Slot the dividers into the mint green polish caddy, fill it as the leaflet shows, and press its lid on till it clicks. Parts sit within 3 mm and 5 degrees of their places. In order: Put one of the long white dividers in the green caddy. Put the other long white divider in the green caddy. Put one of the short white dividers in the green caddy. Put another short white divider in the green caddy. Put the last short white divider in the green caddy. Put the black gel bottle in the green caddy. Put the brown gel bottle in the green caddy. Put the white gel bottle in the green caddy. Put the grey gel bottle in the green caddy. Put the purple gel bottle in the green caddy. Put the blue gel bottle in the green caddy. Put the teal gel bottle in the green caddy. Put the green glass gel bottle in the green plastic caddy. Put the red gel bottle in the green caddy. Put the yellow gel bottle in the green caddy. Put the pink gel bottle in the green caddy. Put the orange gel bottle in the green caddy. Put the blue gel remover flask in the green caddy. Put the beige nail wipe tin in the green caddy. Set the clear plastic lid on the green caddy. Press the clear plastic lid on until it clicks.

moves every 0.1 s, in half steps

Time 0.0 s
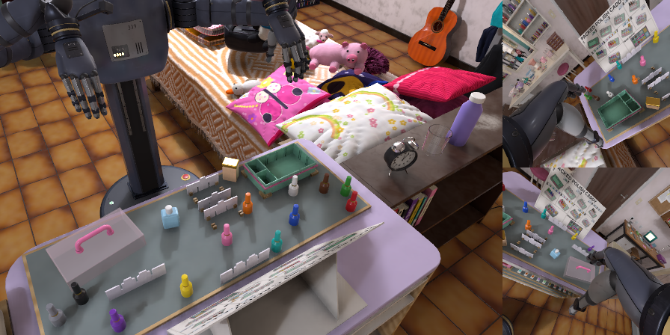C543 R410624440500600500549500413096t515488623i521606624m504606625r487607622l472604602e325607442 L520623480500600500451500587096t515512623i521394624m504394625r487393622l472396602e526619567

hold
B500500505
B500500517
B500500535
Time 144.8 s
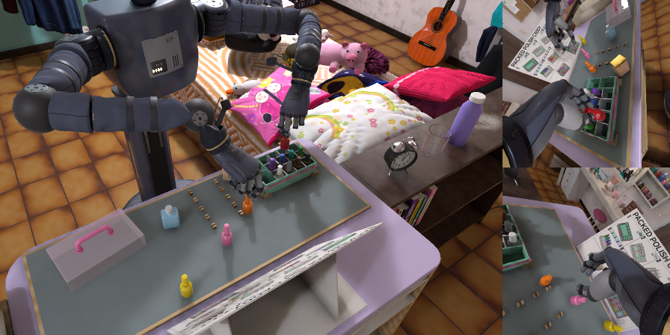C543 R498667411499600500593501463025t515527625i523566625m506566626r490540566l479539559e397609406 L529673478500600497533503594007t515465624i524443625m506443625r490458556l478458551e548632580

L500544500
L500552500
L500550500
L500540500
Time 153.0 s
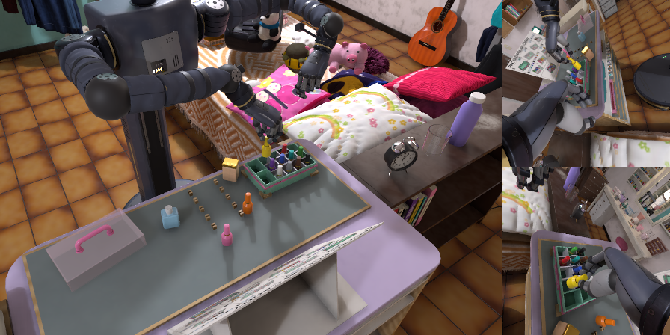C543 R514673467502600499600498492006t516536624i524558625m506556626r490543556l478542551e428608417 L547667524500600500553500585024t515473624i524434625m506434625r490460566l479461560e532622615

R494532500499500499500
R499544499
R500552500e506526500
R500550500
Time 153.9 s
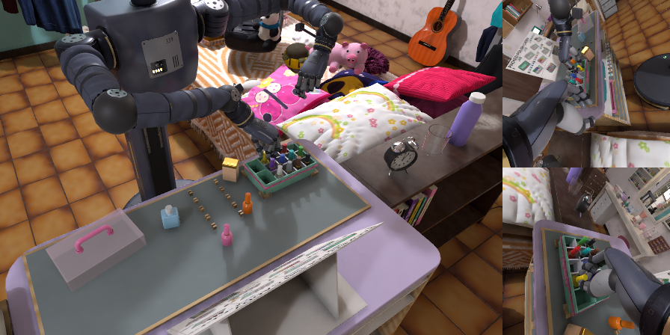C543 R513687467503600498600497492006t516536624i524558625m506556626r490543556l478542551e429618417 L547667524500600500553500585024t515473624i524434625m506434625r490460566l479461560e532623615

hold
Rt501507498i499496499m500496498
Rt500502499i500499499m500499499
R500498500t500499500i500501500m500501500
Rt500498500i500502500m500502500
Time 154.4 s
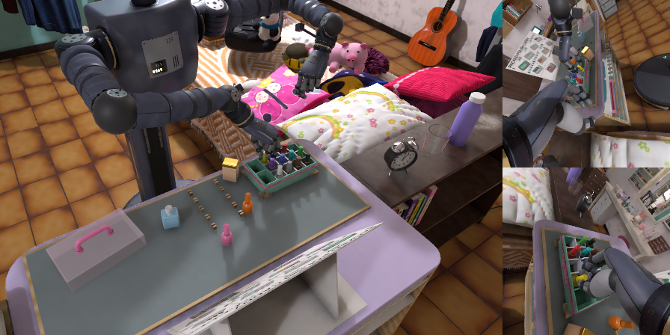C543 R513687467503600498600497492008t516535625i524559625m506557626r490543556l478542551e429617417 L547667524500600500553500585024t515473624i524434625m506434625r490460566l479461560e532623615

Rt500497500i500503500m500503500
Rt500496500i500504500m500504500
R500496500t500493500i500508500m500509500r500498504l501498502
R499478499i500505500m500507500r500499504l501497503
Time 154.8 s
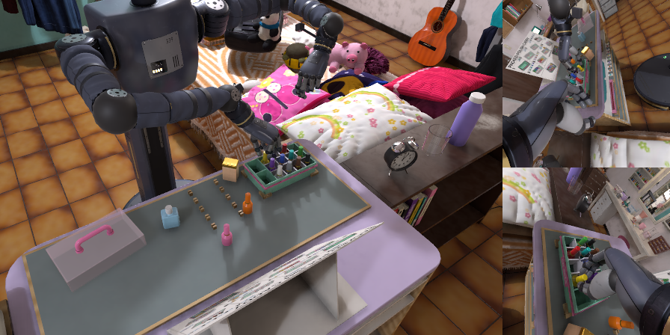C543 R513687467503600498600497492018t516531625i524564625m506562626r490542557l478541551e429617417 L547667524500600500553500585024t515473624i524434625m506434625r490460566l479461560e532623615

R497458494t499497500r500498507l500499504
R487456467500498500500l500499503
R475468435501496501500r500500504e446472473
R469482412501494501500r500500502l500500502e432480468
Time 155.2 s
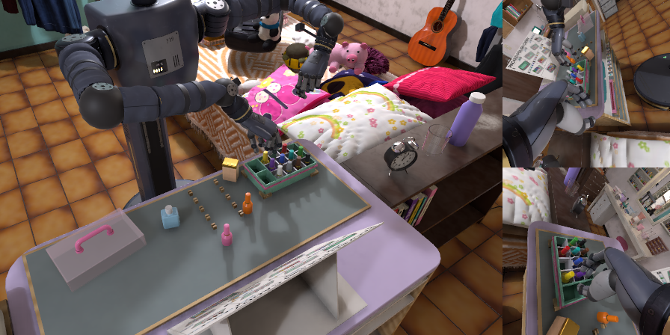C543 R511679460503600499600497494024t515527625i524566625m506567626r490541563l479539556e422612414 L547667524500600500553500585024t515473624i524434625m506434625r490460566l479461560e532622615

R465492404501494501500r500500502l500500502e423486469
R464496403500494503500
R464496403r500500502l500500502
R465498404501496501500
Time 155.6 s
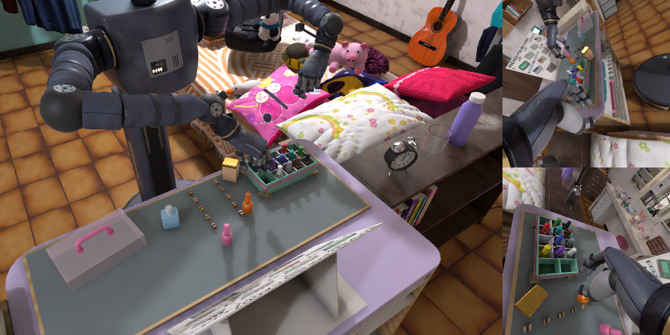C543 R503677439502600499600498498024t515527625i524566625m506567626r490541565l478539558e406610408 L547667524500600500553500585024t515473624i524434625m506434625r490460566l479461560e532622615

R464502403501494501500l501500502
R465502401501494501500
R464500403499494501500e453508493
R465500404499494501500e459508495
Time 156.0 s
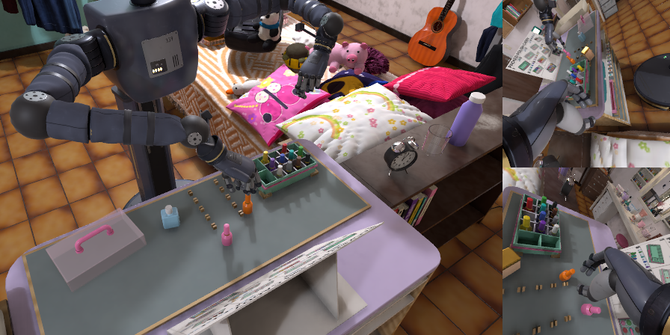C543 R495677418501600500600499502024t515527625i524566625m506567626r490541567l479539560e393612405 L547667524500600500553500585024t515473624i524434625m506434625r490460566l479461560e532622615

R465502407
R469508418501496501500
R475512432501494501500
R485510460
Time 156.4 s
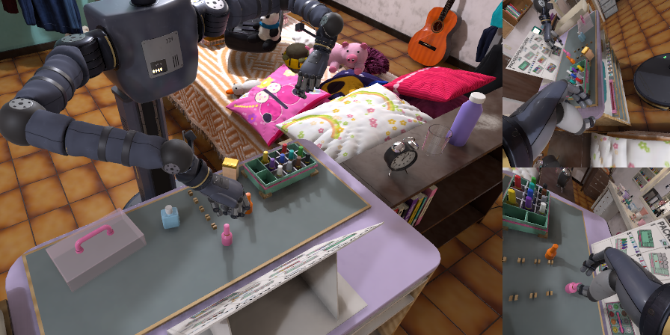C543 R488679400500600501600500506024t515527625i524566625m506567626r490541567l479539560e387617404 L547667524500600500553500585024t515473624i524434625m506434625r490460566l479461560e532622615

hold
hold
hold
hold
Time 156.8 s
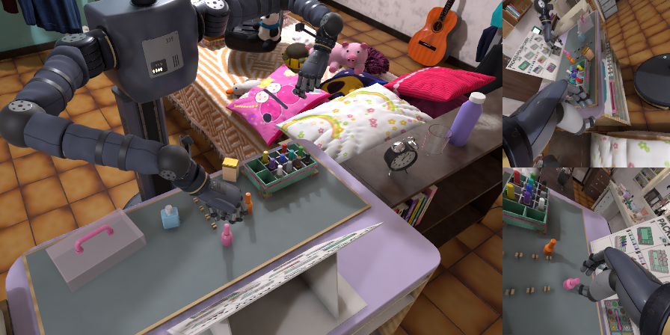C543 R488679398500600501600500506024t515527625i524566625m506567626r490541567l479539560e386618404 L547667524500600500553500585024t515473624i524434625m506434625r490460566l479461560e532622615

hold
R503526500t500506499i500496500m500494499
R504548501t500506499
R501546501t500505500i500495500m500494500e508514500
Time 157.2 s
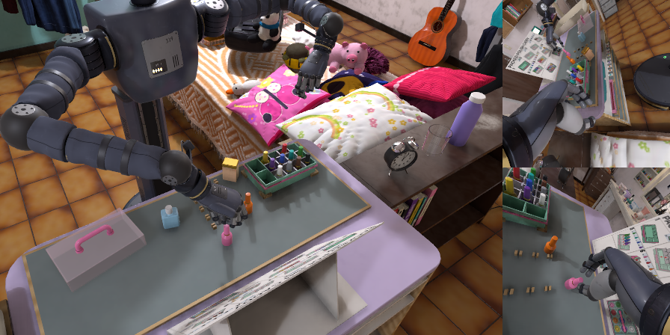C543 R488685398500600500600500506017t515531624i524564625m506562625r490541567l479539560e387620404 L547667524500600500553500585024t515473624i524434625m506434625r490460566l479461560e532622615

R500528500t500503500i499495500m500495500
R500512500t500503500i499495500m500495500
R499504501t500504500i500495500m500495500
Rt500499500i500495500m500500499
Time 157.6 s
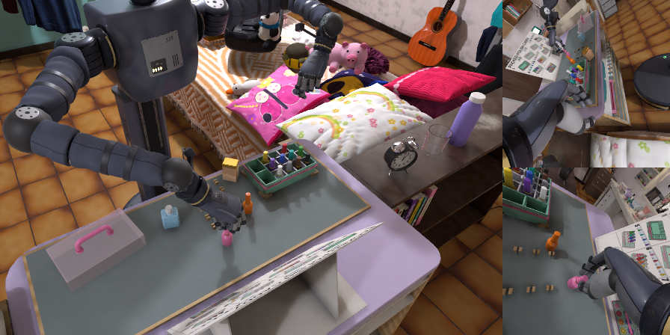C543 R488688398500600500600500506010t515534624i523558625m506558626r490541567l479539560e388621404 L547667524500600500553500585024t515473624i524434625m506434625r490460566l479461560e532622615

Ri500495500
Ri500495500m500501500
Rt500503499i500499499m500499500
Rt501509498i499499499m500497499r500500498l500500499
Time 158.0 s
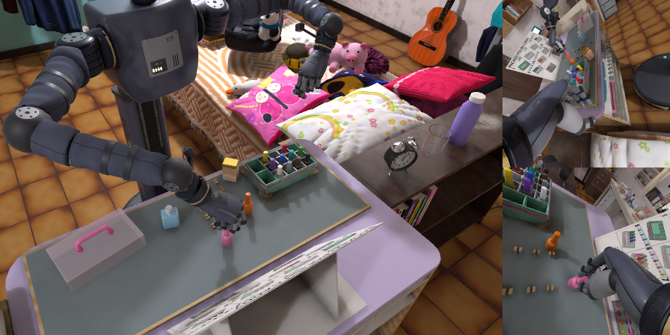C543 R488688398500600500600500506009t515532624i524554626m506558625r490541567l479539560e388621404 L547667524500600500553500585024t515473624i524434625m506434625r490460566l479461560e532622615

R500498500t501507499i499500499r500500497l500500497
R500486500t500504499i499498499
R500470500t500504499r500500497
R502448504t500505499i500497499r500500497l500501498
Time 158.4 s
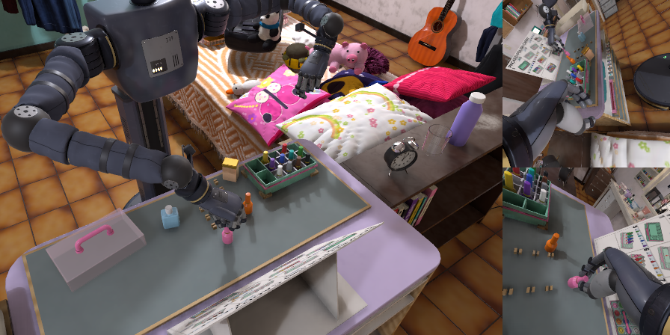C543 R488685398500600500600500506008t515534624i523554625m507558625r490541563l479539557e387620404 L547667524500600500553500585024t515473624i524434625m506434625r490460566l479461560e532622615

R506432511l500501498
R519426530r500500497l500501498e510458504
R531432552t500506498m499496499l500501498
R538446569r500501498
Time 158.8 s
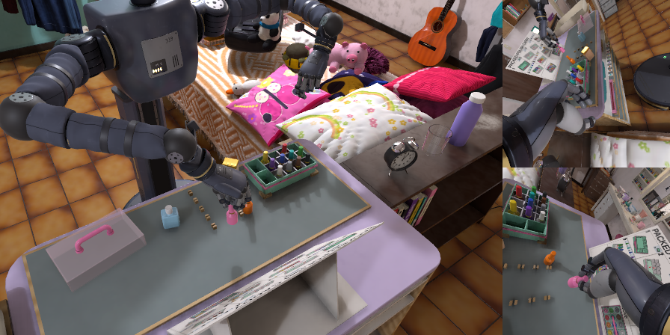C543 R492671405500600500600500506007t515534624i524554625m506558625r490541560l478541554e389612405 L547667524500600500553499585024t515473624i524434625m506434625r490460566l479461560e532622615

R544462577l500500498
R547478583m500496498r499501498l500500499
R548486584499500499500e556474513
R548494584e559476515
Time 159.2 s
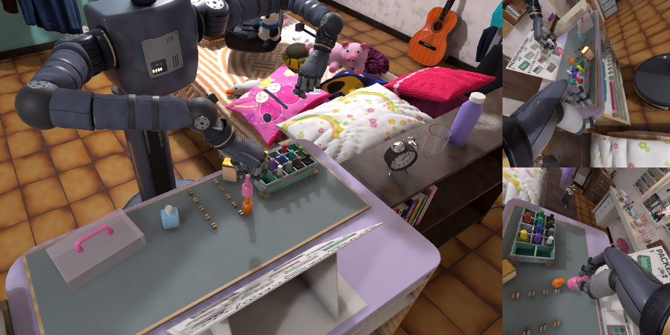C543 R502665422500600500600500506007t515535624i524554625m506558625r490542558l478541553e400606407 L547667524500600500553500585024t515473624i524434625m506434625r490460566l479461560e532622615

R548496587e563480519
R548500587501500499500e563484522
R548500584e565484526
R548498584
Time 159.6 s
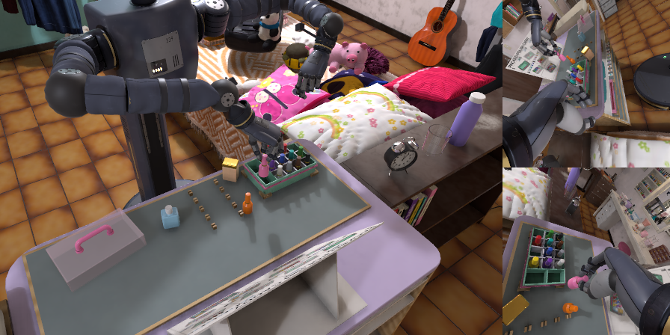C543 R513665441501600500600499506007t515535624i524554625m506558625r490542558l478541553e414602412 L547667524500600500553500585024t515473624i524434625m506434625r490460566l479461560e532622615

R548498584
R547500585500500497500
R548500587e569490543
R550498585e569490549
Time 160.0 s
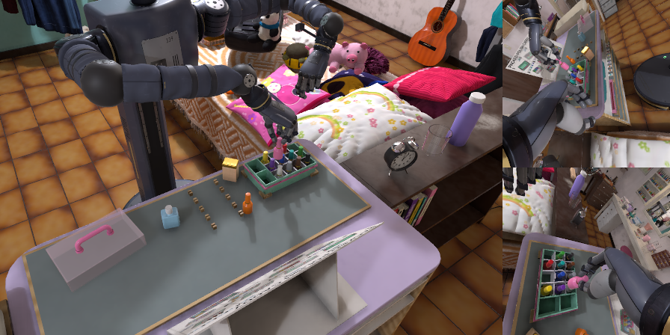C543 R524665460501600500600499506007t515535624i524554625m506558625r490542558l478541553e429601420 L547667524500600500553499585024t515473624i524434625m506434625r490460566l479461560e532622615

R548500584e566496552
R545508584e564504555
R544516577
R531528555e544530535
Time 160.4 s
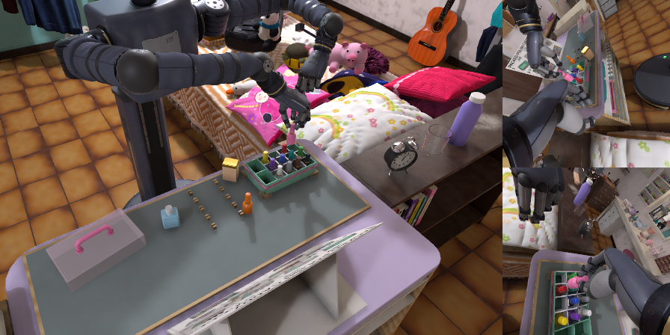C543 R534666478501600500600499506007t515535624i524554625m506558625r490542558l478541553e443601432 L547667524500600500553500585024t515473624i524434625m506434625r490460566l479461560e532622615

R517536532e529546515
R506526514
hold
hold
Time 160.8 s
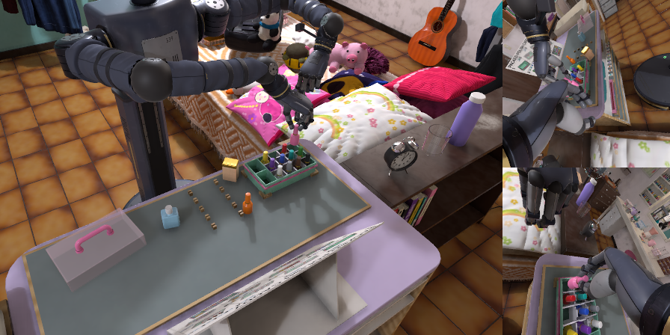C543 R537671482502600500600498506007t515535624i524554625m506558625r490542558l478541553e447607434 L547667524500600500553500585024t515473624i524434625m506434625r490460566l479461560e532622615

hold
hold
hold
R499508499499500499500
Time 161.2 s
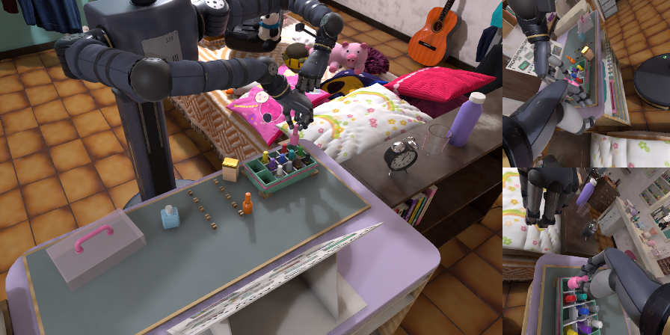C543 R537672482502600500600498506007t515535624i524554625m506558625r490542558l478541553e447607434 L547667524500600500553500585024t515473624i524434625m506434625r490460566l479461560e532622615

R497518503e501524496
R497532503e501544493
R500544500e500554492
R501552499t499506498r500501499l500501499e504564496
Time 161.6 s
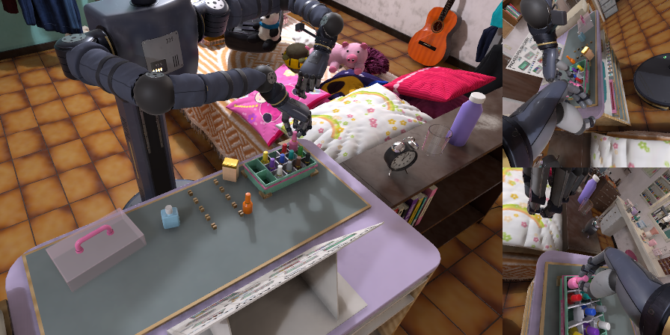C543 R536679483502600499600498506007t515535624i524554625m506558625r490542558l478541553e447615433 L547667524500600500553500585024t515473624i524434625m506434625r490460566l479461560e532623615

R500552500e500564497 Le499496501
R497542500e499550499
R499526499t499505499i499499500e500532500
R500508500r500500501l501499501e500514500
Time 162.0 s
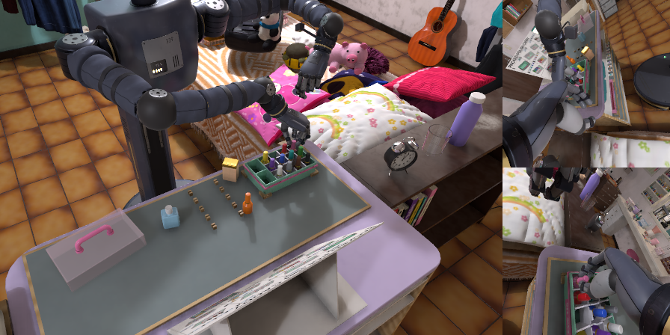C543 R536687482502600499600498506007t514535624i524554625m506558625r490542557l478542552e447626432 L547667524500600500553500585024t515473624i524434625m506434625r490460566l479461560e532623615

Rt500505499 Le499496501
R500502500t500506498
Rt500505498
Rt500504499m500497499
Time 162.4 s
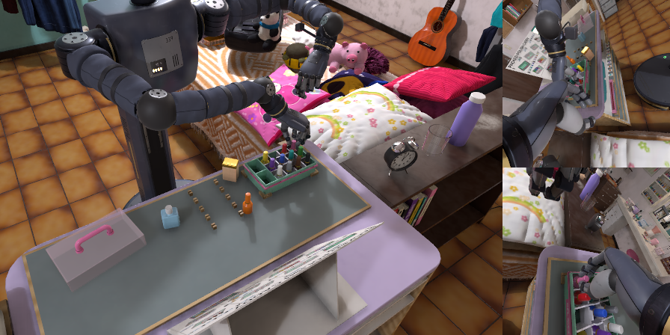C543 R536687483502600499600498506007t514534624i523554625m506558625r490542558l478541553e447626432 L547667524500600500553500585024t515473624i524434625m506434625r490460566l479461560e532622615

R500500500t500501500i500499500m500499500e500510500
R500498500t500499500i500501500m500501500e499514499
Rt500498500i500503500m500502500e499512499 Le499496501
Rt500497500i500504500m500504500
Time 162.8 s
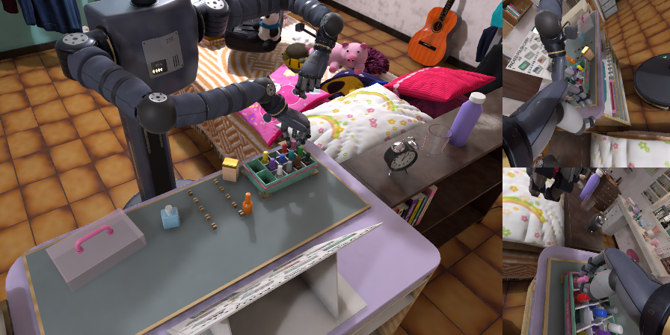C543 R536687483502600499600498506010t514532624i523555625m506560625r490542558l478541553e447628432 L547667524500600500553500585024t515473624i524434625m506434625r490460566l479461560e532623615

Rt500496500i500505500m500505500
R500496500t501495500i500510500m500506500r500498503l500500502
R500478500r500498504l500500503e497502497
R496462496r500499503l500499503
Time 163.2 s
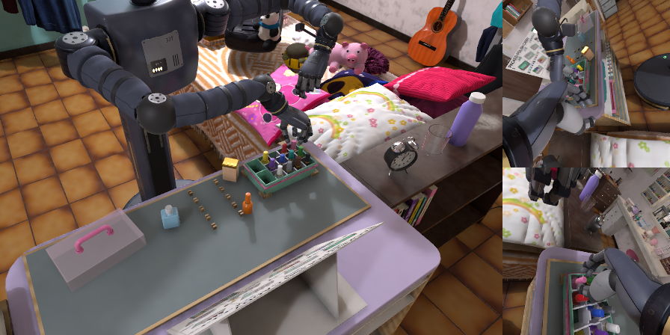C543 R536684482502600500600498506023t515528624i523565625m506566625r490540561l478541555e447629432 L547667524500600500553500585024t515473624i524434625m506434625r490460566l479461560e532622615

R483460474500496500500r500500502l500500503
R469464451500490500500r500500502l500500502
R458478430500486500500r500500502l500500502
R451490420501484501500r500500502
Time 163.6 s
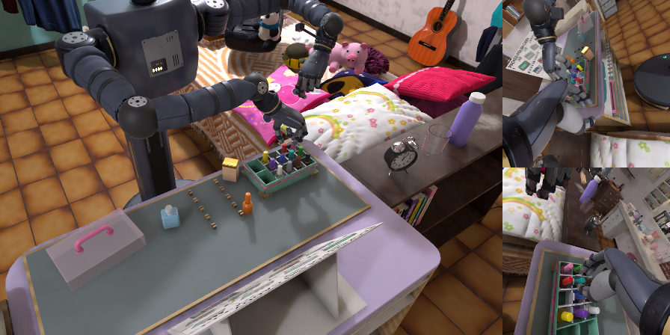C543 R531678473503600499599497512024t515527624i523566625m506566625r490540563l478540557e439626424 L547667524500600500553500585024t515473624i524434625m506434625r490460566l479461560e532622615

R449496416500484503500r500500502e429498447
R449498419500484503500r500500502l501500501e431498454
R451498420500484503500e431498460
R450500418501484501500l501499501e430502464
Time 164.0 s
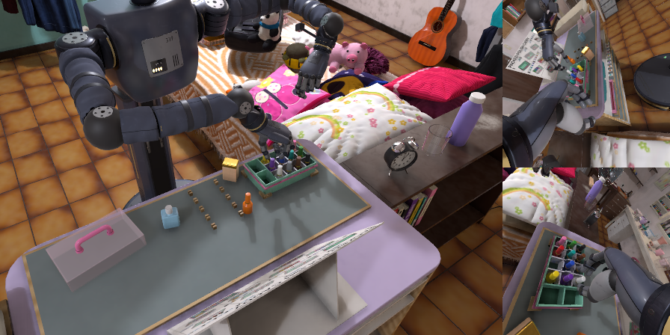C543 R518677453501600500597499526024t515527624i523566625m506566625r490540566l479540559e423626413 L547667524500600500553500585024t515473624i524434625m506434625r490460566l479461560e532622615

R450500418501484501500
R449500419500484503500
R449502419499484501500
R451504420499484501500
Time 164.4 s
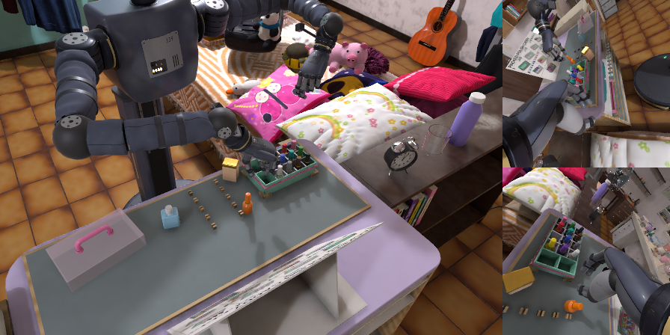C543 R507678435501600500593499537024t515527624i523566625m506566625r490540566l479539559e409628408 L547667524500600500553500585024t515473624i524434625m506434625r490460566l479461560e532622615

R458508430500486503500
R466512445501488501500
R483508468
R494504489499498501500
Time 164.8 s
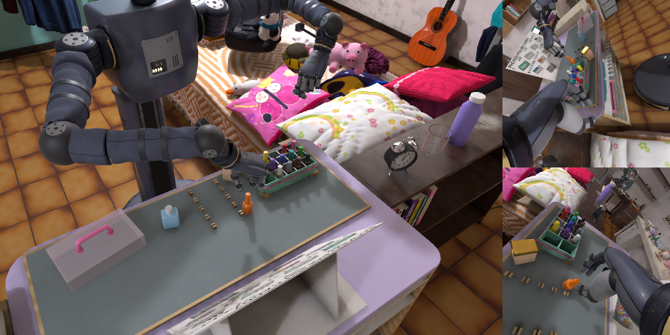C543 R501679425500600501590499543024t515527624i523566625m506566625r490540566l479539559e401631406 L547667524500600500553500585024t515473624i524434625m506434625r490460566l479461560e532622615

R500500500
hold
hold
hold
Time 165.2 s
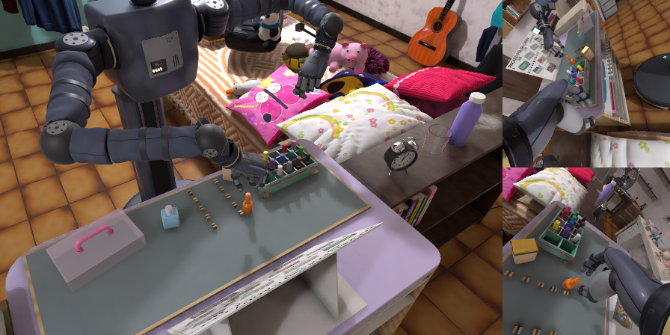C543 R501679425500600500590500544024t515527624i523566625m506566625r490540566l479539559e402631406 L547667524500600500553500585024t515473624i524434625m506434625r490460566l479461560e532622615

R500526500t500504500i500496500m500495500e504504501
R501548501
R501546501t500504500i500496500m500495500
R501530501t500504500i500496500m500495500
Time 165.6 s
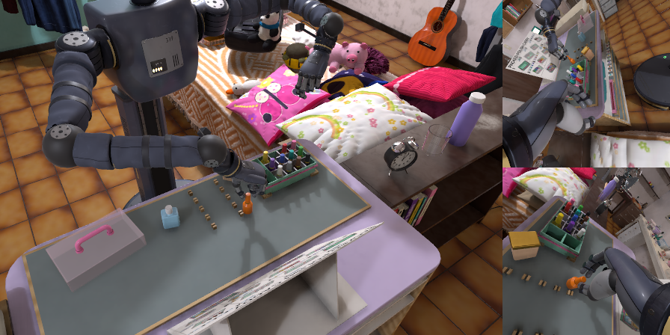C543 R501688425499600500590500544016t515531624i523562625m506561625r490540566l479539559e402633407 L547667524500600500553500585024t515473624i524434625m506434625r490460566l479461560e532622615

Ri500496500m500495500
R499502501t500504500i500496500m500495500
Rt500504500i500495500m500495500
Rt500499500i500495500m500499500
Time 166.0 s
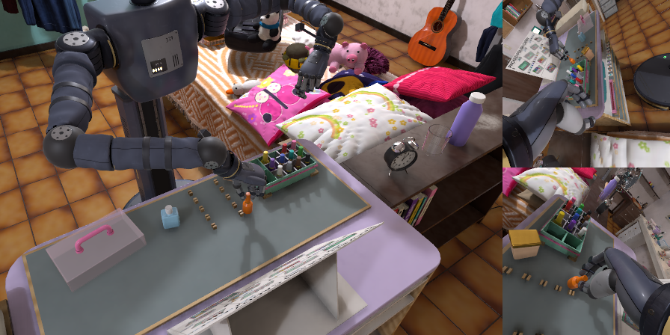C543 R501688426500600500590500544009t515533625i523558625m506557626r490540566l479539559e402634407 L547667524500600500553500585024t515473624i524434625m506434625r490460566l479461560e532622615

Ri500495500
Rt500504499i500499500m500497499
Rt501510498i500499499m500495498r500500499l500500499
R500498500r500500497l500500497
